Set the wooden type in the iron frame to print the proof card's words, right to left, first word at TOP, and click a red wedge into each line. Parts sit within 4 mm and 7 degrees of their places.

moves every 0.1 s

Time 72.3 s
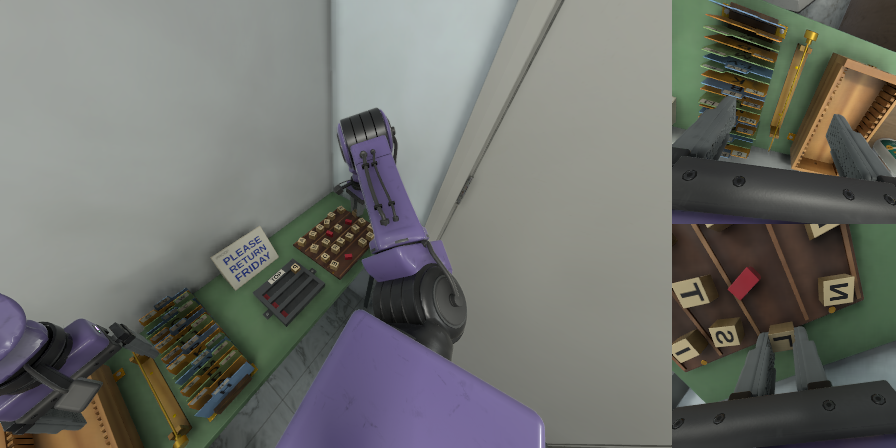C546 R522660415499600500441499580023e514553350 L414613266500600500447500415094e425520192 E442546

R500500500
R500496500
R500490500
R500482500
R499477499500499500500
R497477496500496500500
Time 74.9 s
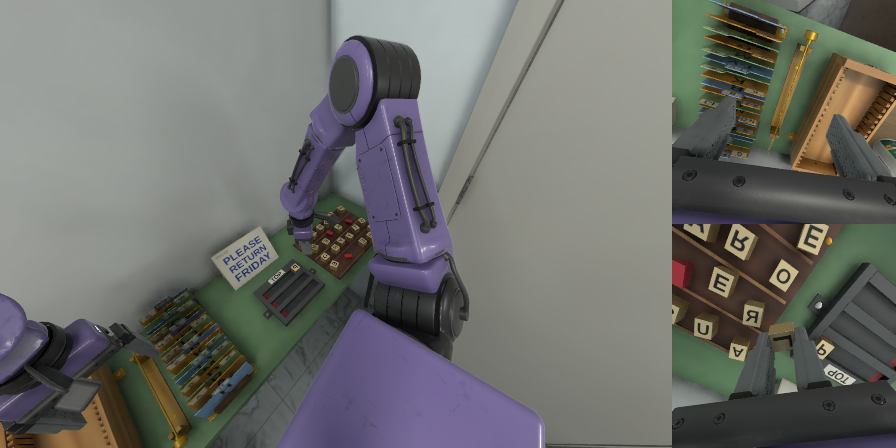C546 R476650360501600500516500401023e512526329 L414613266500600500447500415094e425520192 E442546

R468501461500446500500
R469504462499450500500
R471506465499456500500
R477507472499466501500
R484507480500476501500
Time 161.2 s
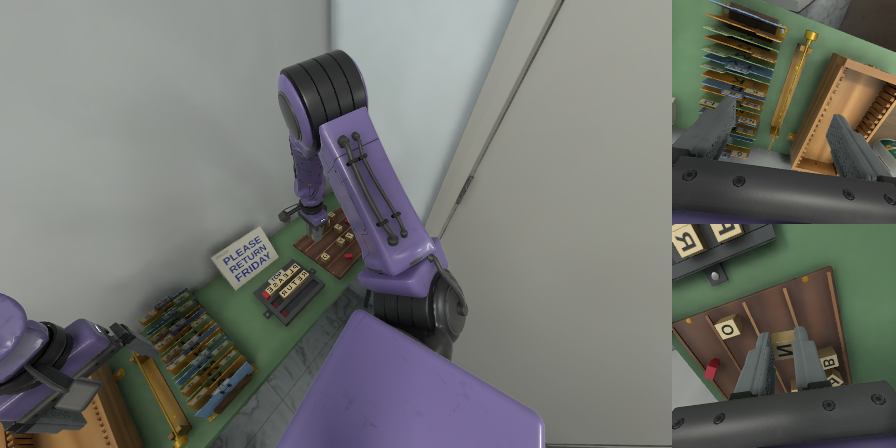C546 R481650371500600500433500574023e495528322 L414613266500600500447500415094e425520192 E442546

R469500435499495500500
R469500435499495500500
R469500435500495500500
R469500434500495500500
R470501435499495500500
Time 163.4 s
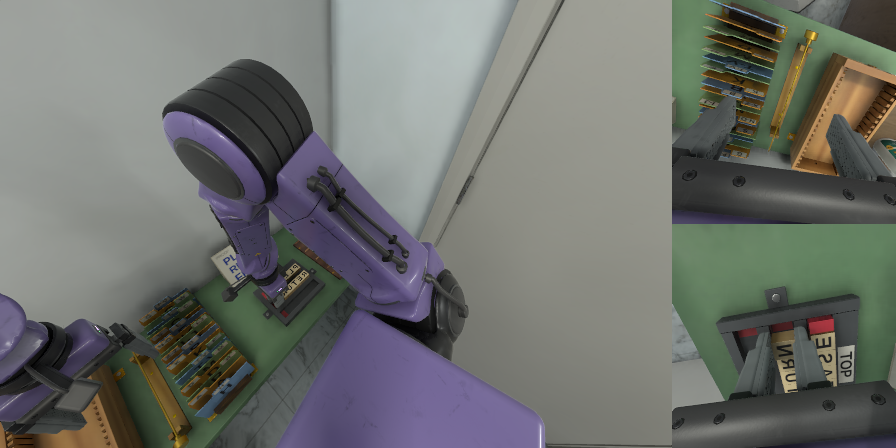C546 R458659322500600499423500564023e481527296 L414613266500600500447500415094e425520192 E442546

R503508504
R503505504
hold
R501501502501500500510
R500501501501500500507
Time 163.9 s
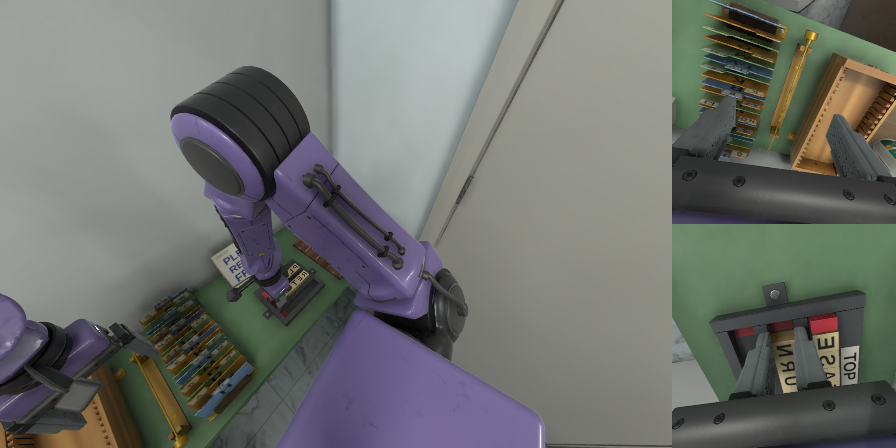C546 R459661323500600500423500564028e480528299 L414613266500600500447500415094e425520192 E442546

hold
R500500500
R500497500
R500493500
R503488502500498500500
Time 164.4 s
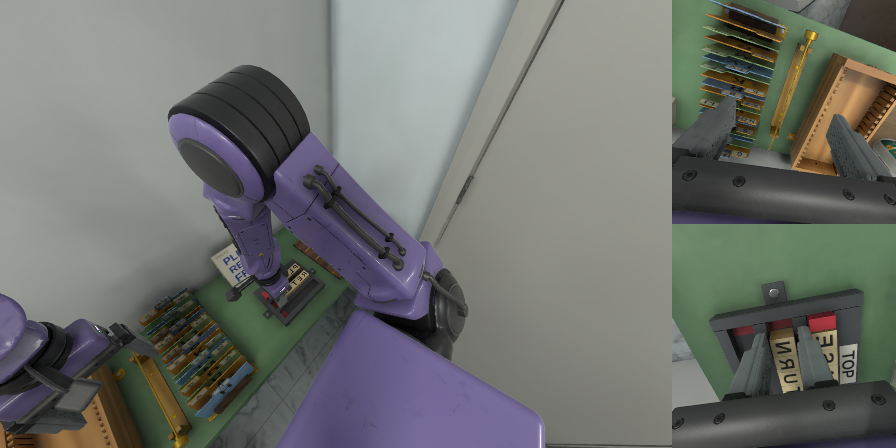C546 R459660323500600500423500564030e480528298 L414613266500600500447500415094e425520192 E442546

R509483505500496500500
R520481513500490500500
R533482522500484500500
R545486531500479500500
R554491537500476499500
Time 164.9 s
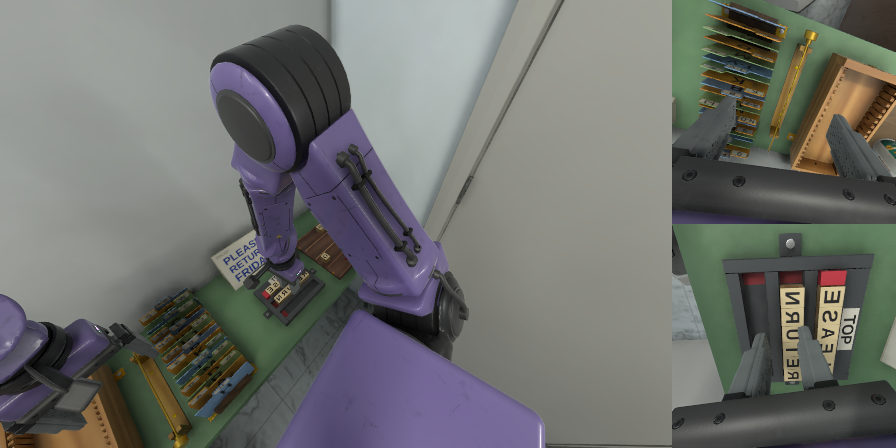C546 R470653331499600500413499549030e489522302 L414613266500600500447500415094e425520192 E442546

R559496540500475499500
R561498541500475499500
R562500541500475499500
R562500541500475500500
R562502540500475499500
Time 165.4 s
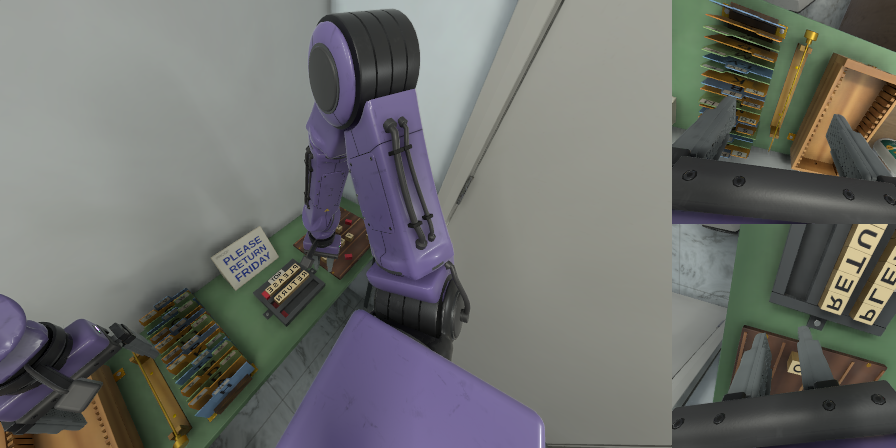C546 R494652347499600500401499516030e507520317 L414613266500600500447500415094e425520192 E442546

R559504539501475499500e549505530
R551505533501477499500e541507525
R538506526501482499500
R525505516501488499500
R513502509
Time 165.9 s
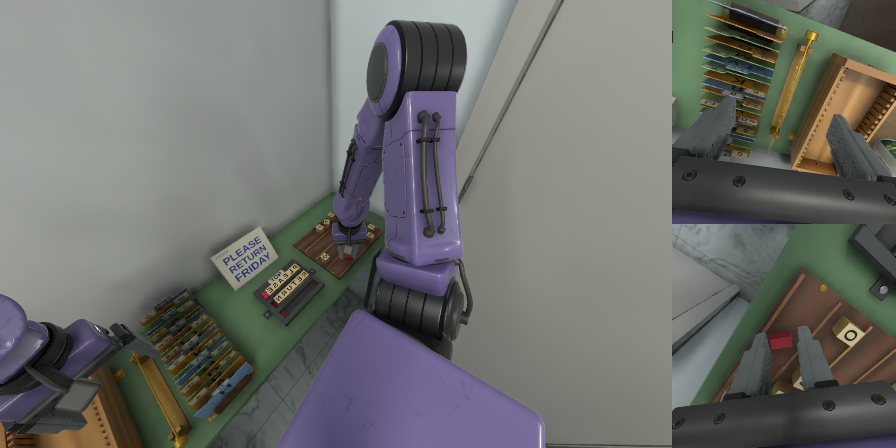C546 R510654358499600500400499491030e522522327 L414613266500600500447500415094e424520192 E442546

hold
hold
hold
hold
R500506501
R499511501
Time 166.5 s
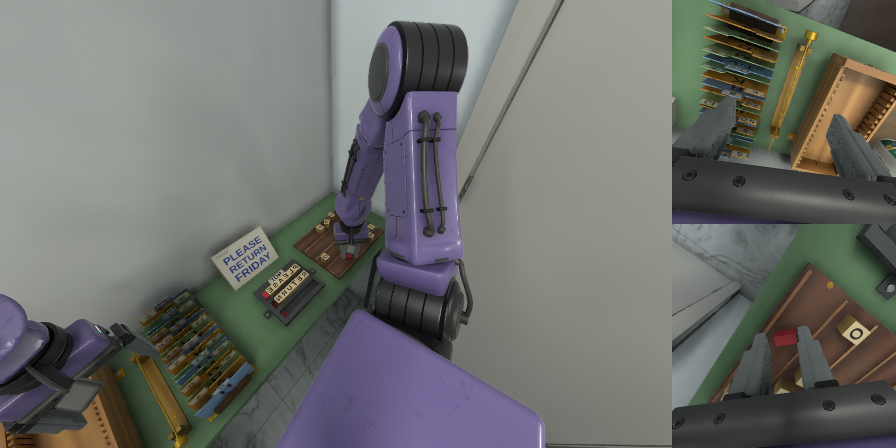C546 R511654359500600500401500489030e523522327 L414613266500600500447500415094e425520192 E442546

R499515500
R499515500
R499512500
R500508500500499500500
R500504500
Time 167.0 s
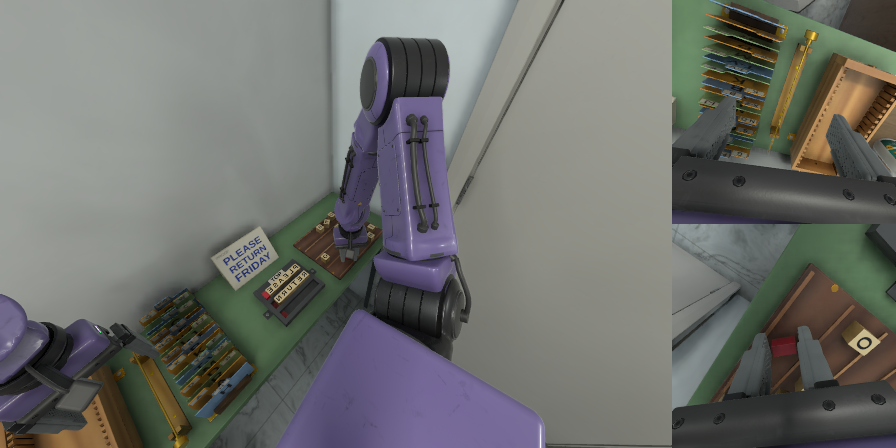C546 R511660359500600500401500488030e521526331 L414613266500600500447500415094e425520192 E442546

hold
R500501500
hold
R500500500500500500483
hold
hold
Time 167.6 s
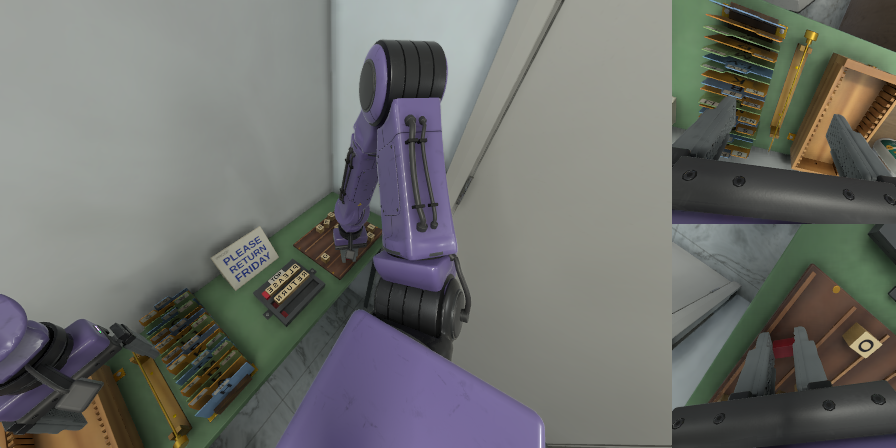C546 R511661359500600500401500488023e521526332 L414613266500600500447500415094e425520192 E442546

hold
R500497500
R500493500
R500486499
R500480499
R497477497500502500500
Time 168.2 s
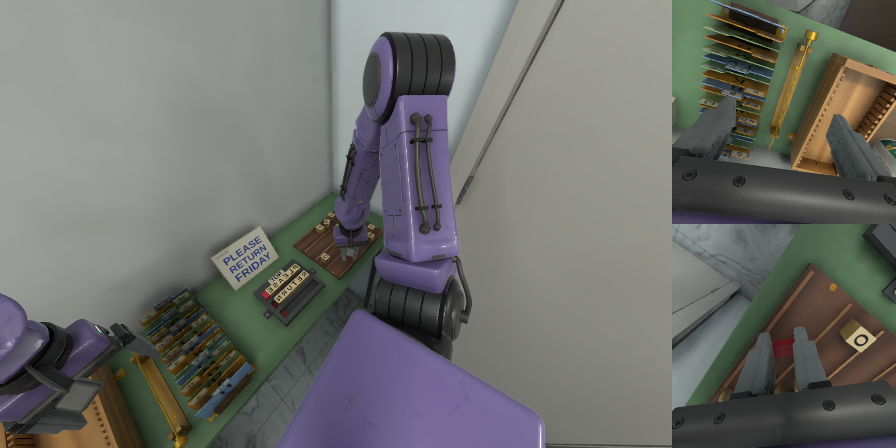C546 R511657359500600500401500488023e522524329 L414613266500600500447500415094e425520192 E442546

R493479494500504500500
R483484487499508500500
R470490479499514500500
R458494470500518500500
R451498464500520500500
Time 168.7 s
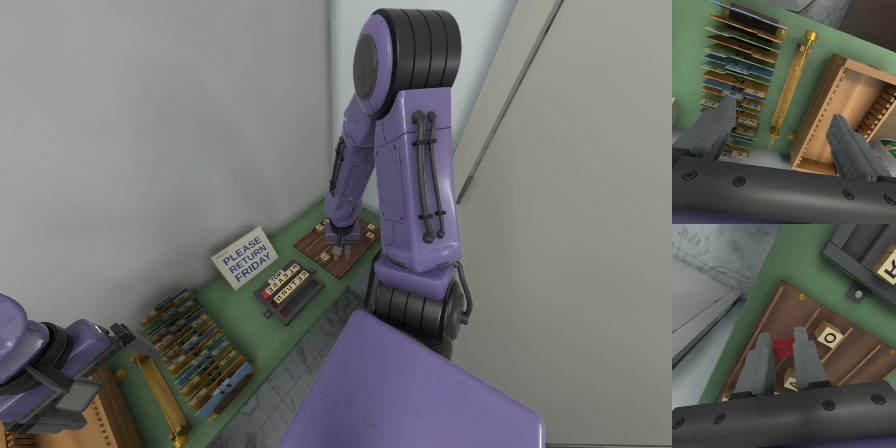C546 R503651353500600500400500501023e516519321 L414613266500600500447500415094e425520192 E442546

R447499460500521500500
R445500459499521501500
R445500459499522501500
R444500459499522501500
R444500459500522501500
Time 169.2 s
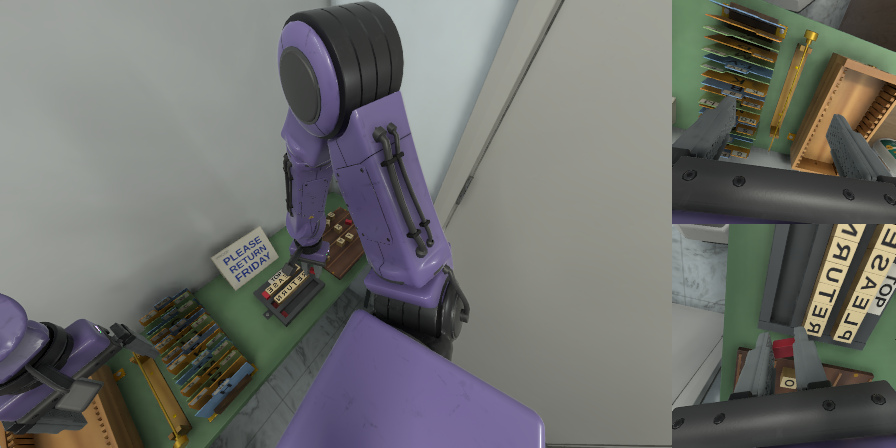C546 R481651338501600500405501530023e499519309 L414613266500600500447500415094e425520192 E442546

R443500459500522501500
R445502459500521501500
R447506461499521501500
R455508466499519501500
R465508474499515501500e482511483
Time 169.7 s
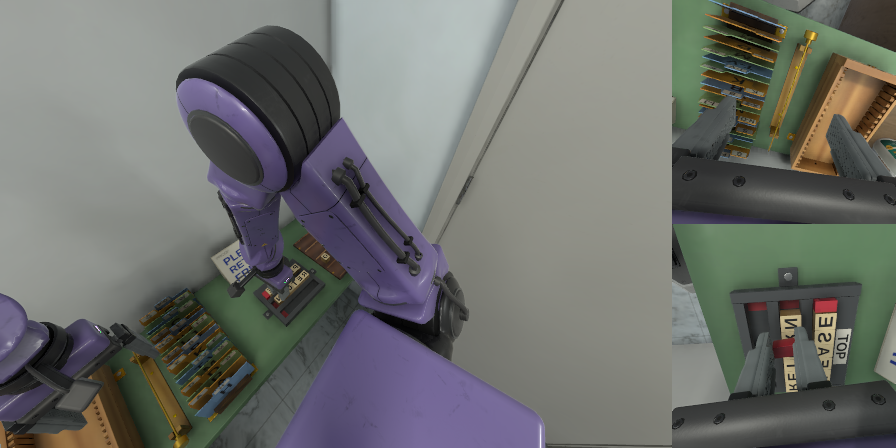C546 R460652322501600500418500557023e486522293 L414613266500600500447500415094e425520193 E442546

R477506483499510501500e490507492
R487503492500506501500e497503499
R495501497e499501501
Re500500501
hold
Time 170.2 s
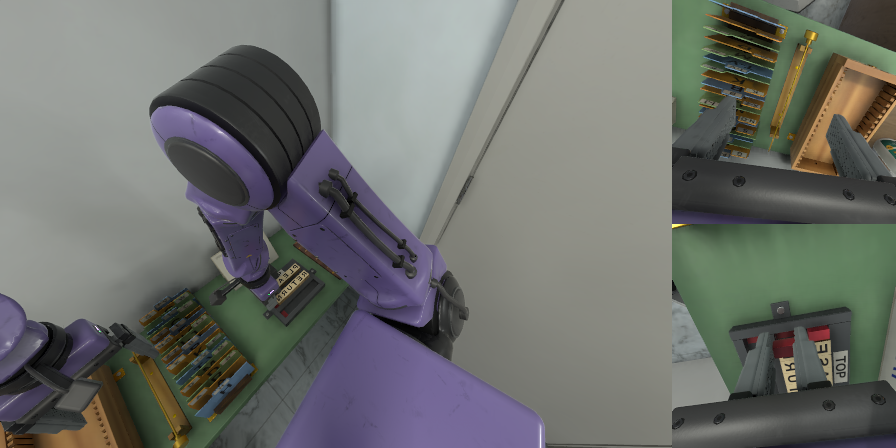C546 R454653318500600500423500564023e483524291 L414613266500600500447500415094e425520192 E442546

hold
R500504501
R501509501
R502511502
R503510503
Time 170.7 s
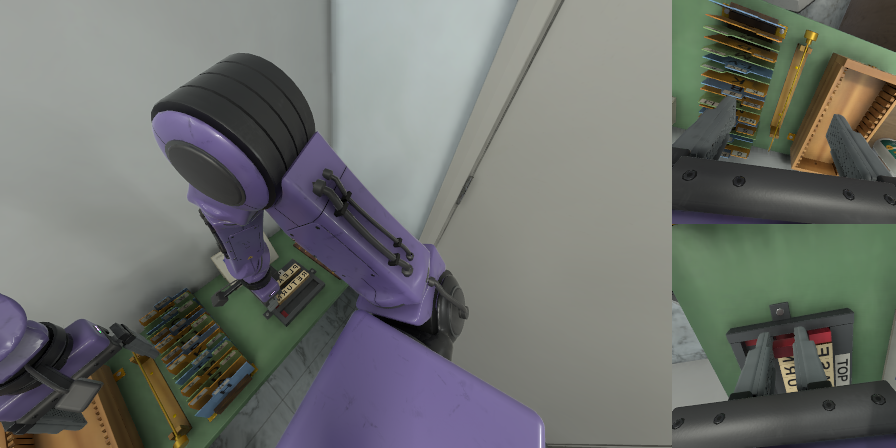C546 R455656318500600500423500564023e482525292 L414613266500600500447500415094e425520192 E442546

R503508503
R502506503
R501506502
R500507500
R500508499
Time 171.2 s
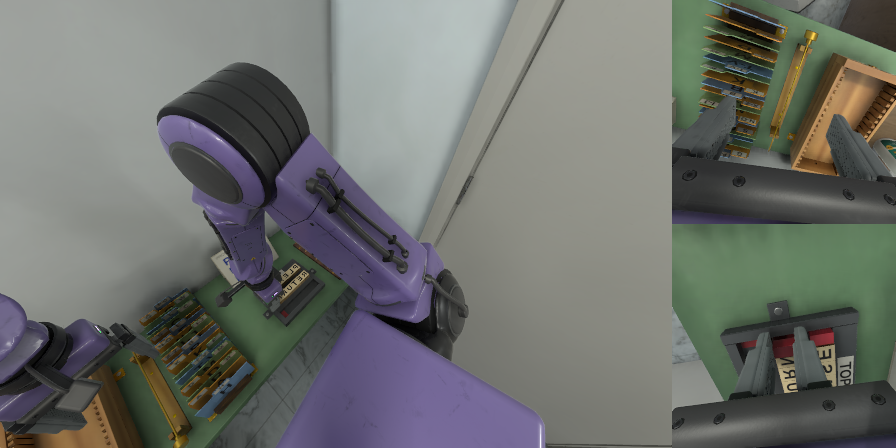C546 R455658319500600500423500564023e481527295 L414613266500600500447500415094e425520192 E442546

R500508499
R499510500
R499511500
R499511500
R499511500
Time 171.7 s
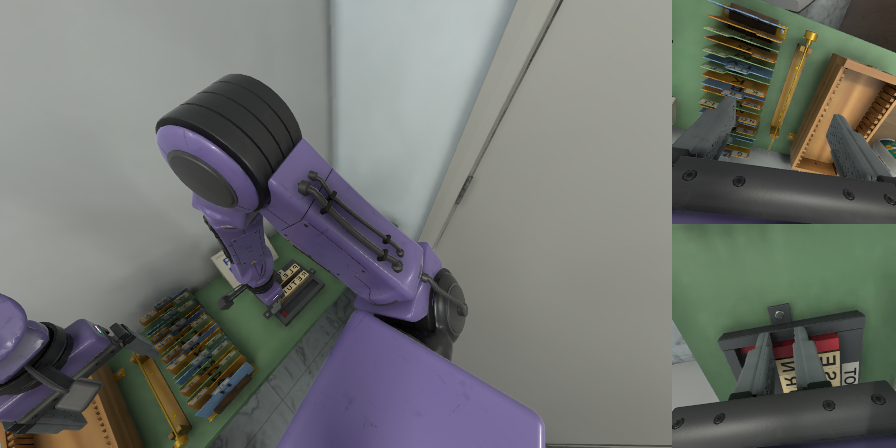C546 R455661319500600501423500564023e478529296 L414613267500600500447500415094e424520193 E442546

R499512500
hold
hold
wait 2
R499505500
R498500500
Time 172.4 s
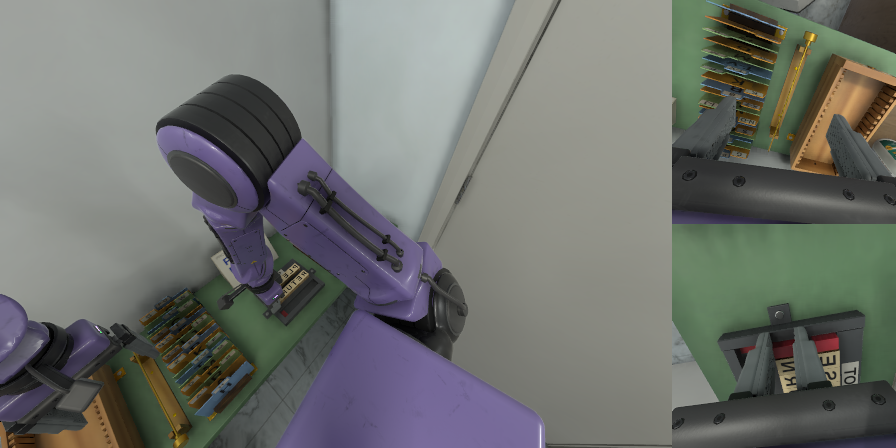C546 R455661320500600501423500564023e478529297 L414613267500600500447500415094e424520193 E442546

R498499499
hold
hold
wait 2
R500500500500500500500
hold
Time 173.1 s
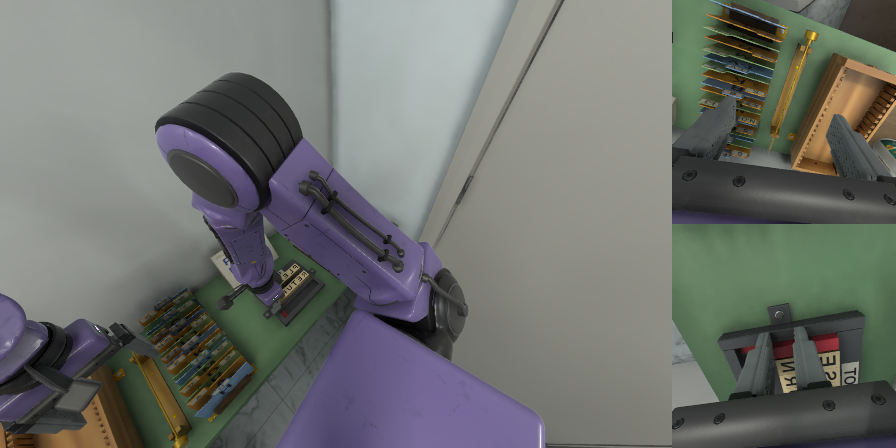C546 R455661319500600500423500564023e479529295 L414613266500600500447500415094e425520192 E442546

hold
hold
R499500500500500500510
R499500500500500500506
hold
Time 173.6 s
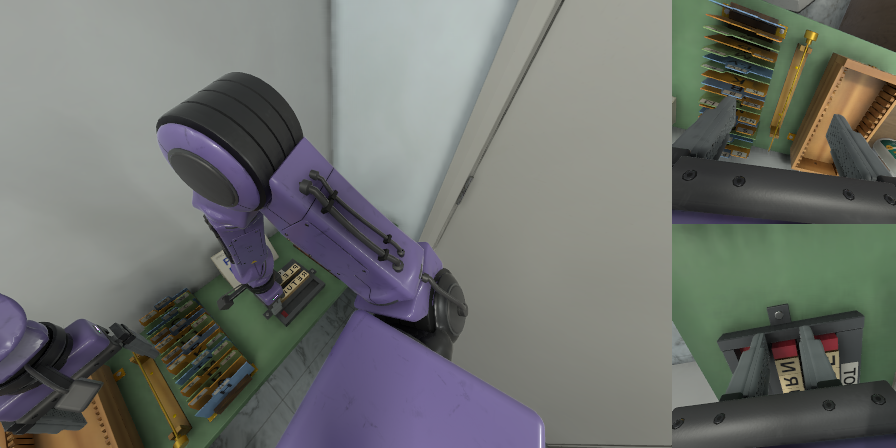C546 R455661319500600500423500564029e479529296 L414613266500600500447500415094e425520192 E442546

hold
hold
R500496500
R500491500
R501485504499497500500
R504481510499493500500
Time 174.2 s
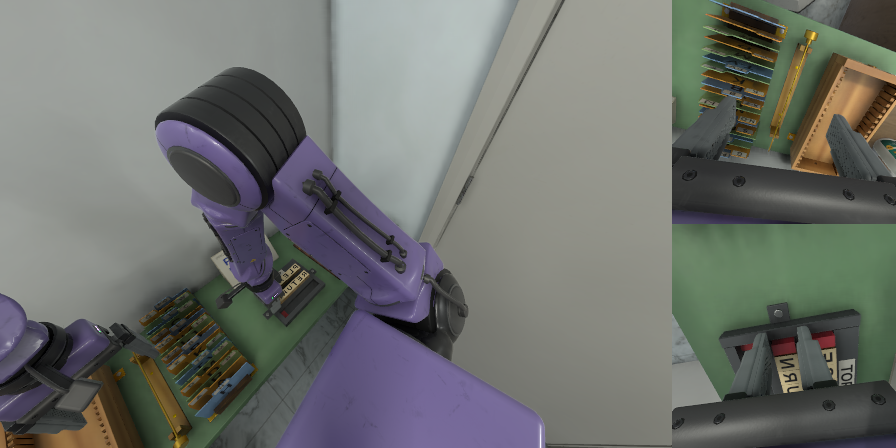C546 R455659319500600500423500564029e480527295 L414613266500600500447500415094e425520192 E442546

R511481523499484500500
R518483536500475500500
R523489549500466500500
R526493556500459500500
R528497560500455500500
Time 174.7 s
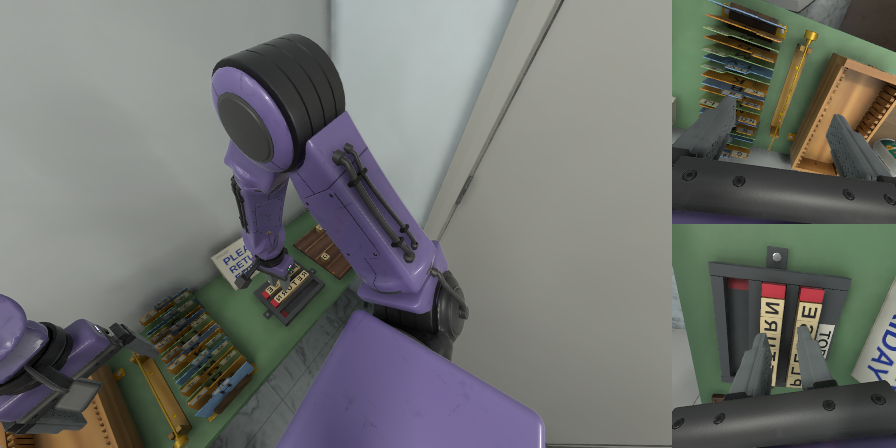C546 R462653333500600499406500533029e489523306 L414613266500600500447500415094e425520192 E442546

R529499561501453500500
R529500561501453500500
R529500561501453500500
R529500561501453499500
R529500562501453499500
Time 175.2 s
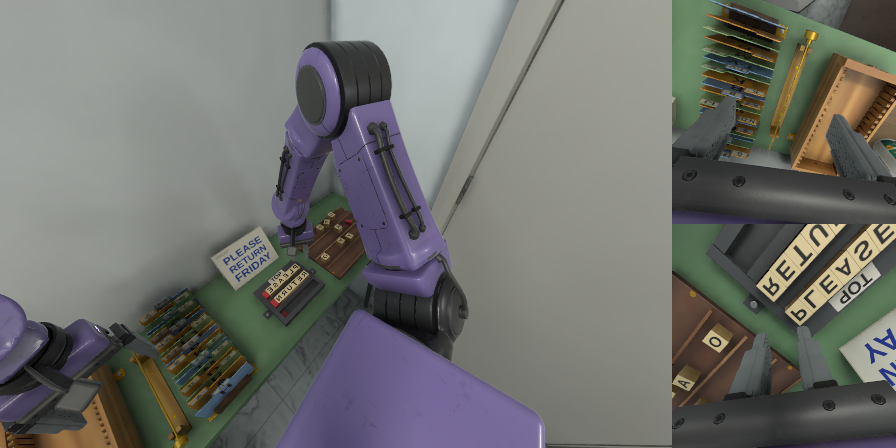C546 R473652358500600499405499469029e504526325 L414613266500600500447500415094e425520192 E442546

R529500562501453500500
R529500562501453500500
R529500561501453500500
R529500561501453500500e546529532
R528502559501455500500e543533529
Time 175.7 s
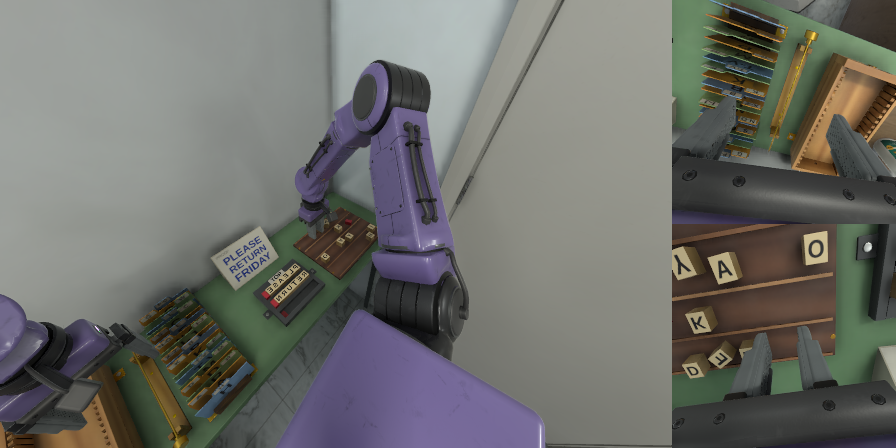C546 R485652382500600499444499417029e522535340 L414613266500600500447500415094e425520192 E442546

R526504556501459500500e537534525
R522505546501468499500e527530519
R516505534501478499500
R509503520501487500500
hold
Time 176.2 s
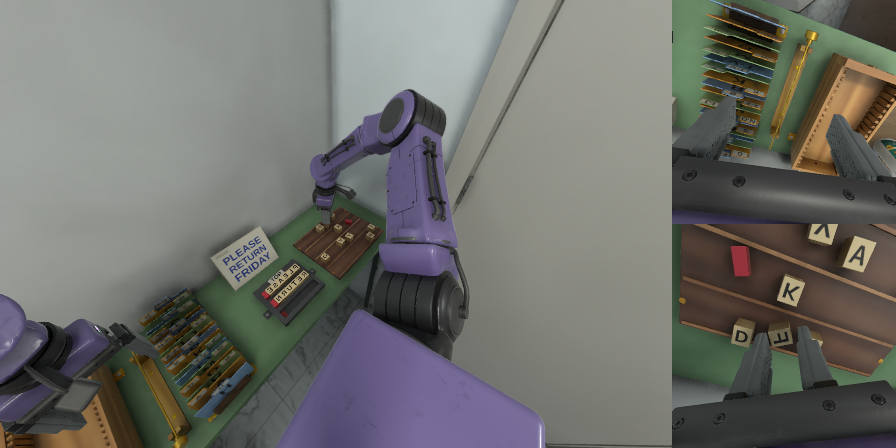C546 R493654400500600499484500401029e533546348 L414613266500600500447500415094e425520192 E442546

hold
hold
hold
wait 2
R501505499
R502511498
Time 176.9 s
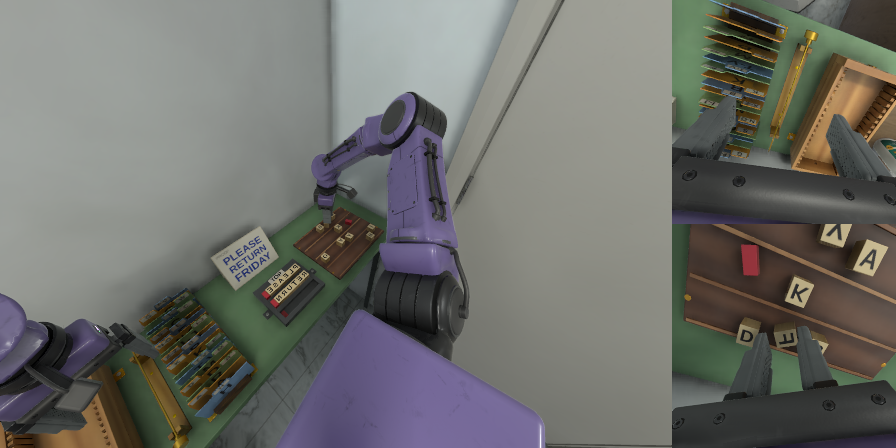C546 R494655400500600500486500401029e533547348 L414613266500600500447500415094e425520192 E442546

R503515498
R502515499
R501511499
R500508500
hold
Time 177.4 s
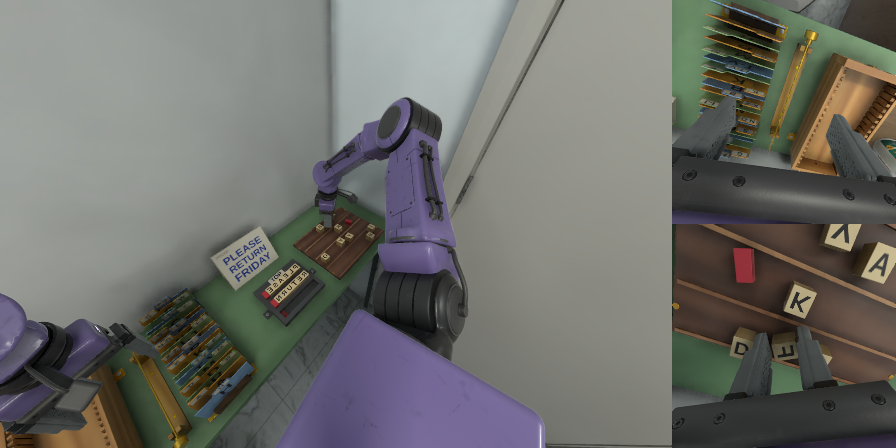C546 R494660400500600500486500401029e533549350 L414613266500600500447500415094e425520192 E442546

R500503500500500500484
hold
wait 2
R500500500
R500495500
R500490500
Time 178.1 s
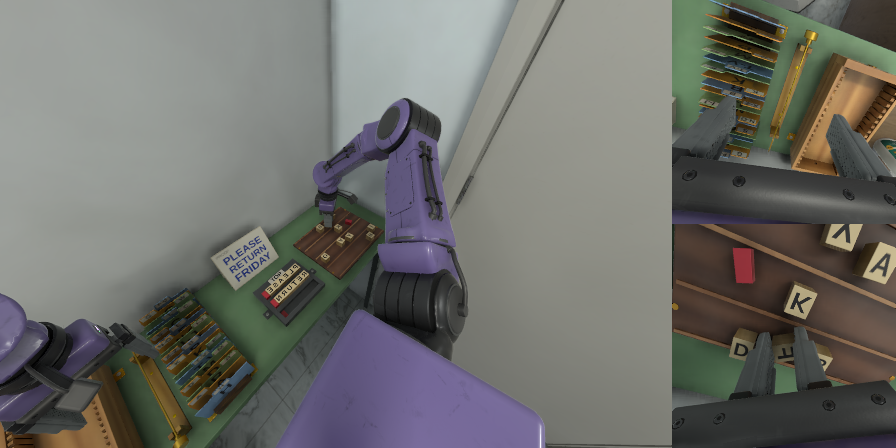C546 R494660400500600500486500401023e532550350 L414613266500600500447500415094e425520192 E442546

R500482500
R500477498500501500500
R499477494500504500500
R498481488500510499500
R495487476500520499500
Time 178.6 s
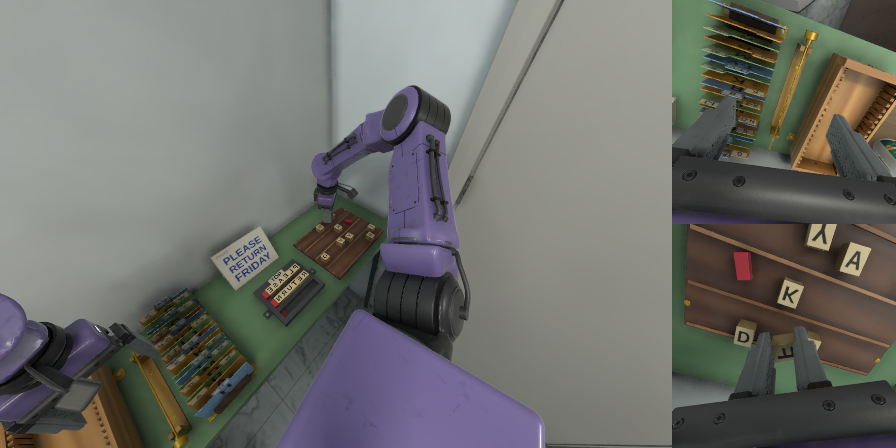C546 R493652398500600500480500402023e533544347 L414613266500600500447500415094e425520192 E442546

R493492464500530500500
R491496453500540500500
R490498447499547500500
R490499445499552500500
R490500444499554500500e466473469
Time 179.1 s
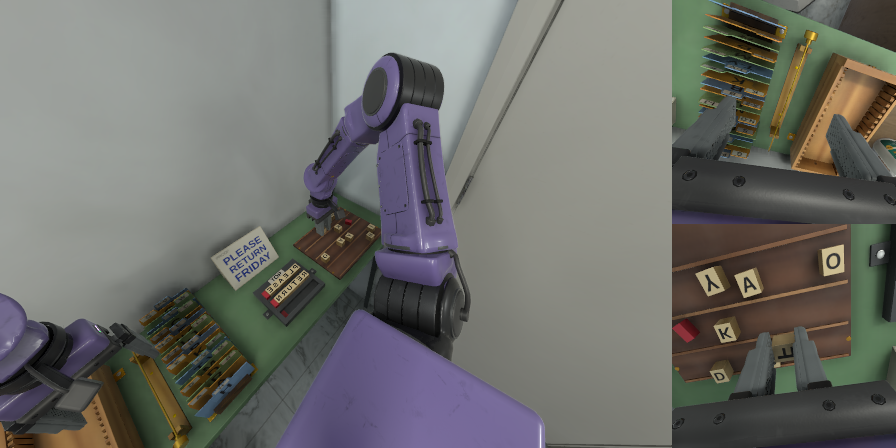C546 R490650379500600500429500430023e523531338 L414613266500600500447500415094e425520192 E442546

R490501444499554500500e466476468
R489500444499554500500e466479466
R489500444500554500500e466481464
R490500444500554500500e467484462
R490500444500554500500
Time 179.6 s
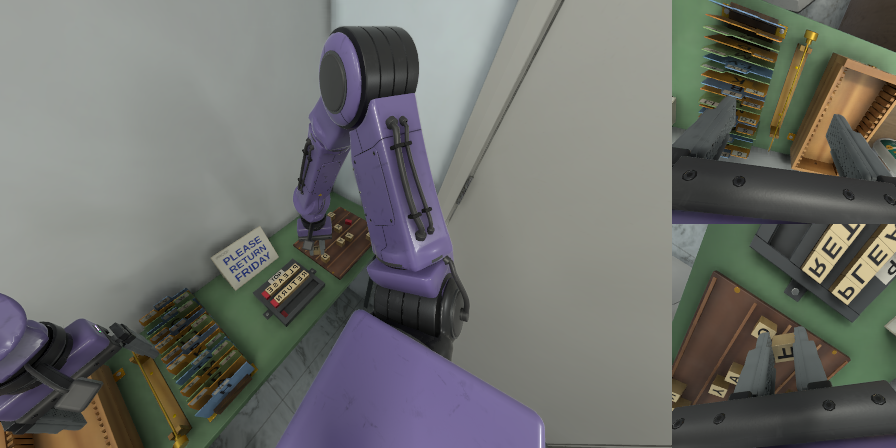C546 R485650357501600500400501498023e509523323 L414613266500600500447500415094e425520192 E442546

R490501444499554501500
R490504446499550501500
R491507450499545501500
R493508461499534500500
R495507472499524500500
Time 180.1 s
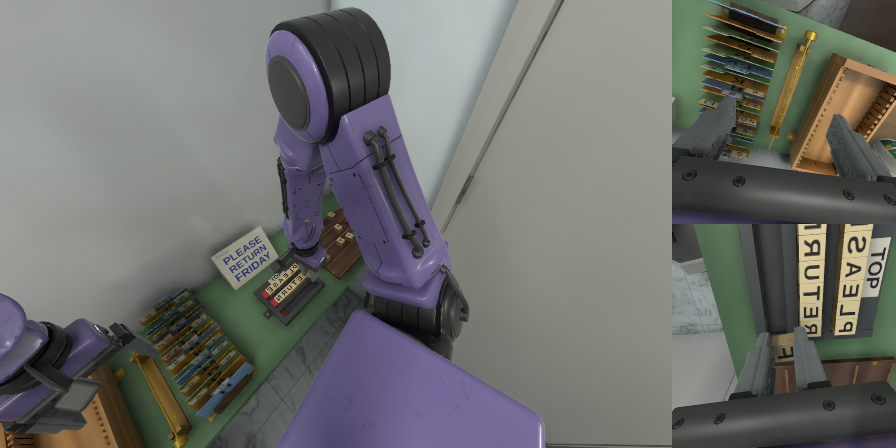C546 R481652338500600500416500555023e498520310 L414613266500600500447500415094e425520192 E442546

R497504484500513500500
R499502493500506500500
hold
R500500499
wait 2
R500504500
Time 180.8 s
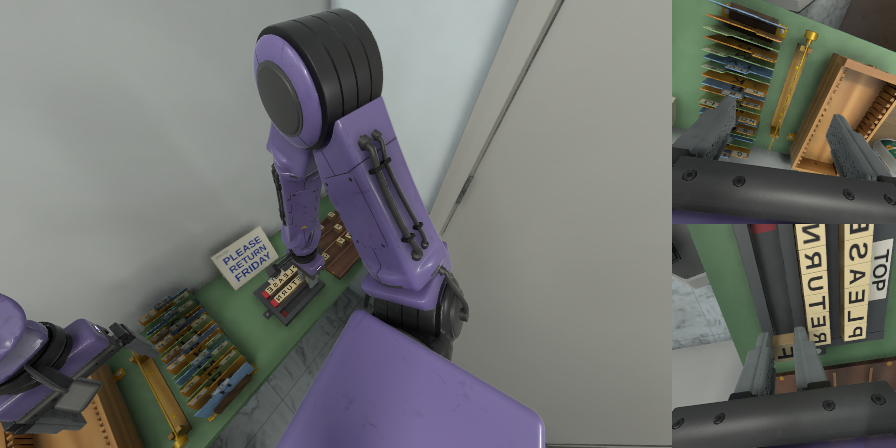C546 R481653334500600500423500564023e496520307 L414613266500600500447500415094e425520192 E442546

R501509501
R501514501
R501515501
R501515502
R501513502
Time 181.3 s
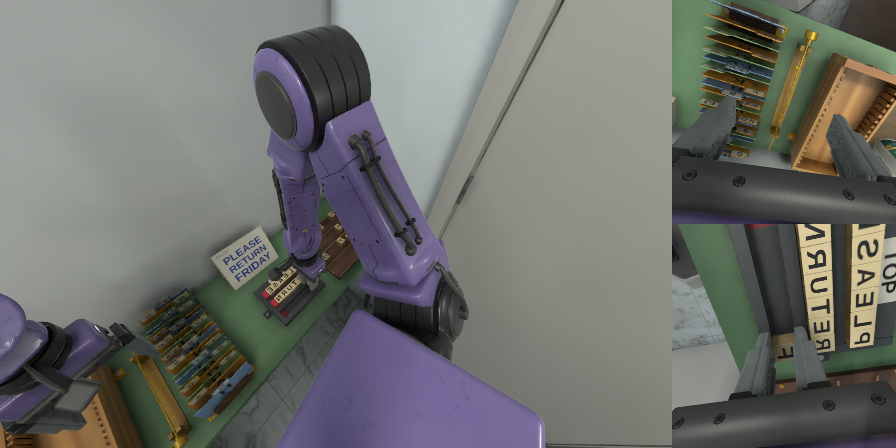C546 R481657334500600500423500564023e494523312 L414613266500600500447500415094e425520192 E442546

R502510503
R503507504
hold
R501502503500500500510
R500500501500500500507
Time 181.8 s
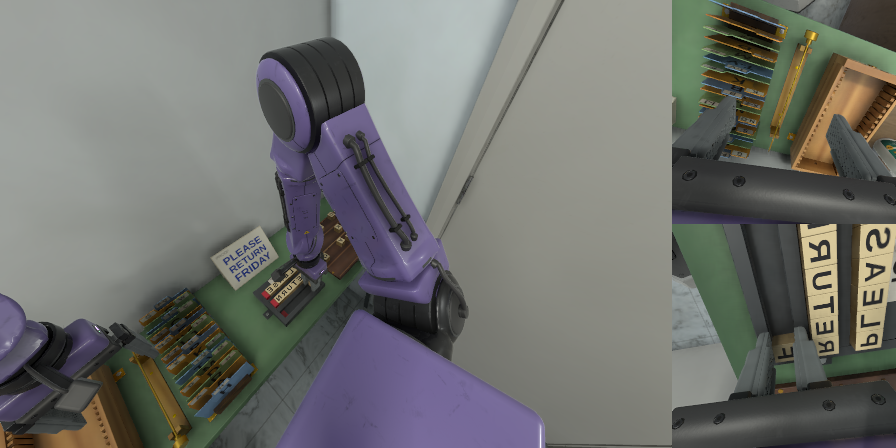C546 R482661336500600500423500564033e494525315 L414613266500600500447500415094e425520192 E442546

hold
R501500500
R501499500
R501496500
R501491500
R504485504
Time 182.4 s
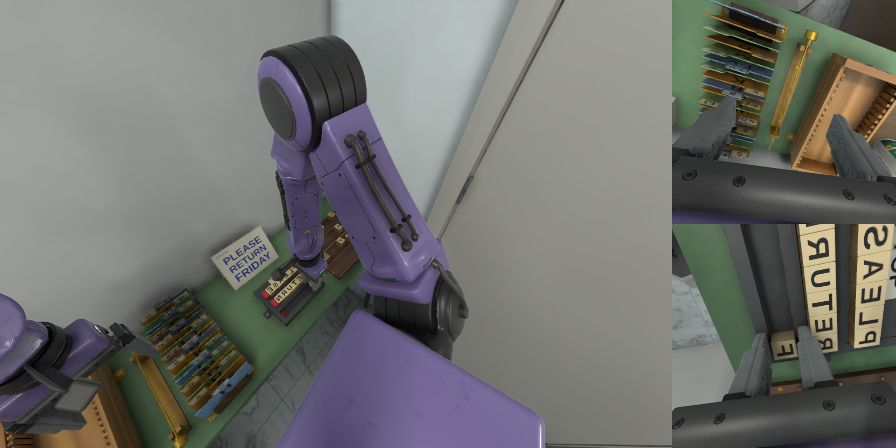C546 R482660336500600500423500564030e494524314 L414613266500600500447500415094e425520192 E442546

R510481510
R521481521500501500500
R532484531
R541490540
R546494545
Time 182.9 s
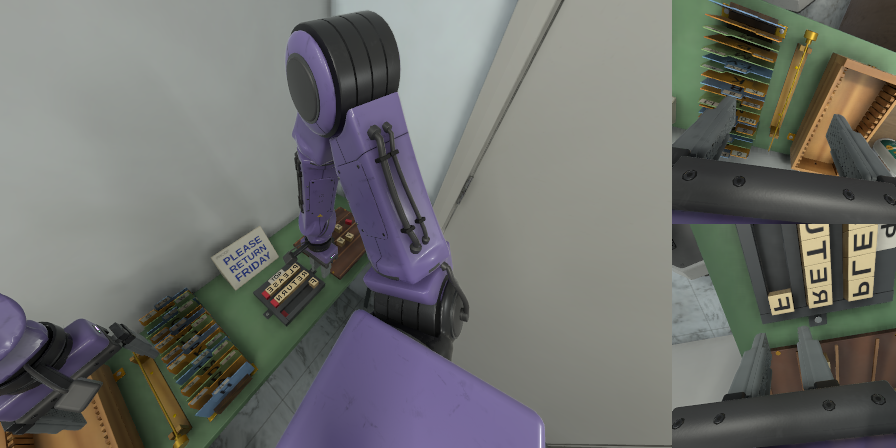C546 R491653344500600499424500564030e503520315 L414613266500600500447500415094e425520192 E442546

R549498547500501500500
R550499548
R550500548
R551500548501501499500
R551500548
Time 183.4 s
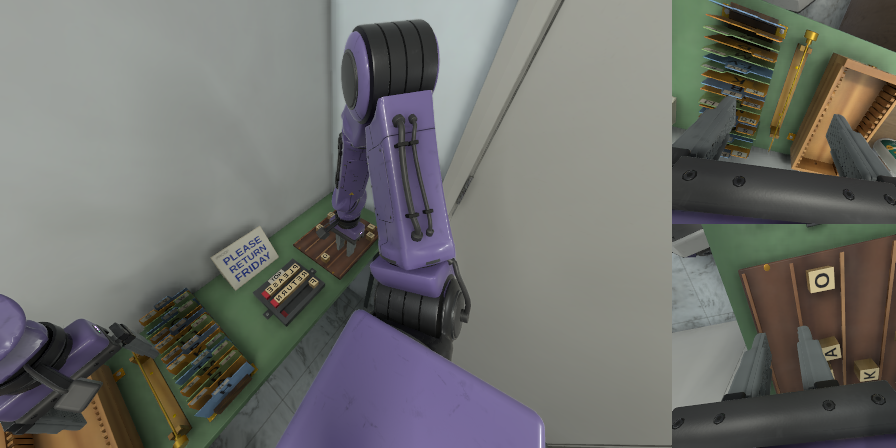C546 R510652363499600499424500565030e516522326 L414613266500600500447500415094e425520192 E442546

R550501548
R548502547
R545504543
R536505534501501500500
R526505524
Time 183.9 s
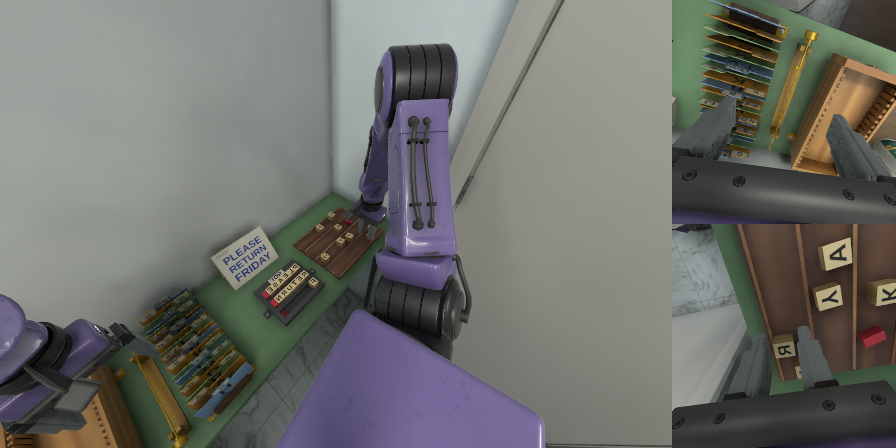C546 R529653381500600499425500566030e527528335 L414613266500600500447500415094e425520192 E442546

R514503514
hold
R502500502
hold
hold
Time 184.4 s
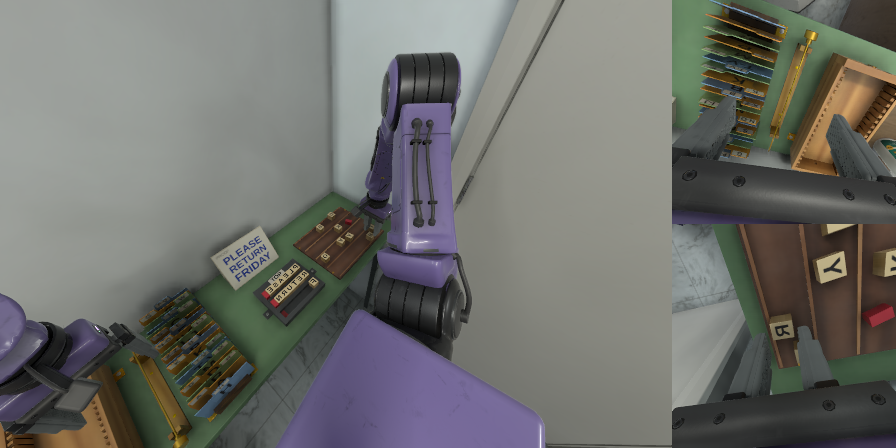C546 R533654384500600500425500566030e529530337 L414613266500600500447500415094e425520192 E442546

R500500500
R500503500
R499508500
R499513500
R500515500
R500513500
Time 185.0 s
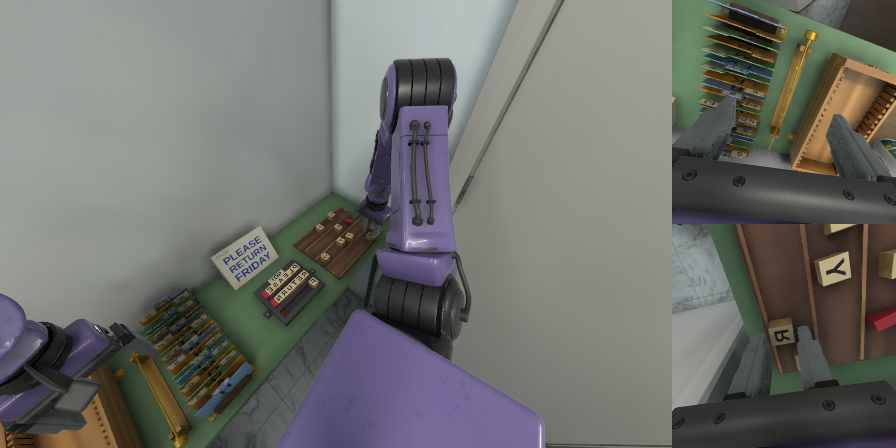C546 R533657384500600500425500566030e529532338 L414613266500600500447500415094e425520192 E442546

R500510500
hold
R500503499
R500501500500500499483
hold
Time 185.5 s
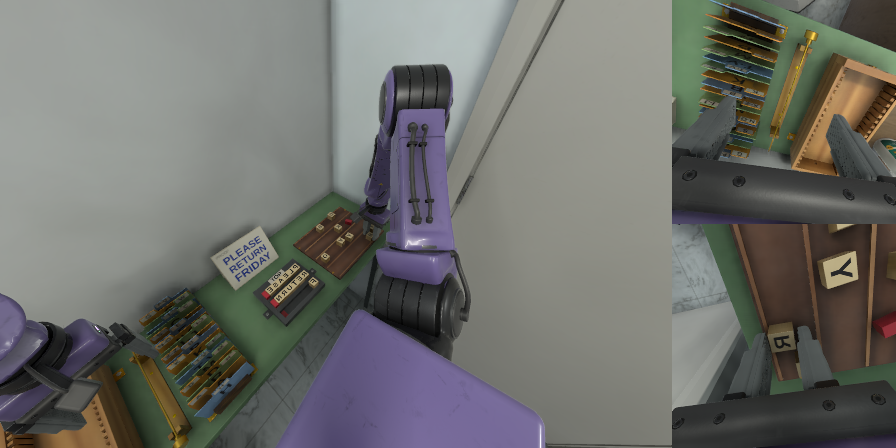C546 R533660384500600500425500566023e529534340 L414613266500600500447500415094e425520192 E442546

hold
hold
R500498500
R500493500e505495496
R500486500e505491492
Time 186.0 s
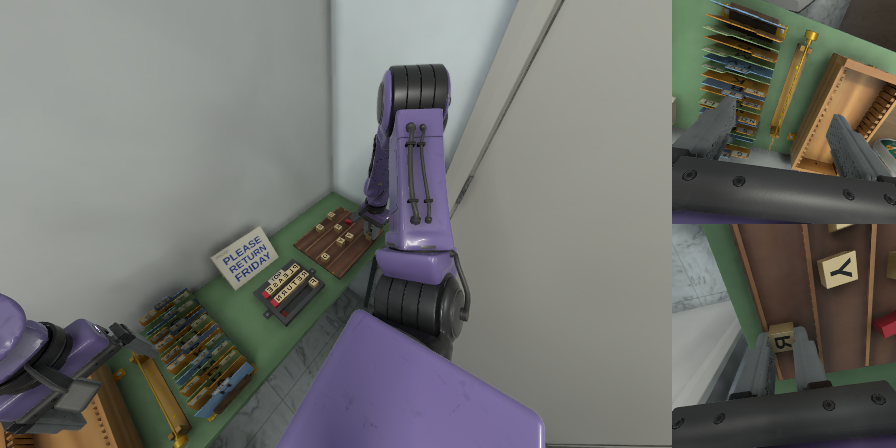C546 R532660384500600500425500566023e528534340 L414613266500600500447500415094e425520192 E442546

R500479499e503487489
R499477498500498500500e500486487
R496478495500494500500e499486486
R491484490499486500500
R484490484500477500500
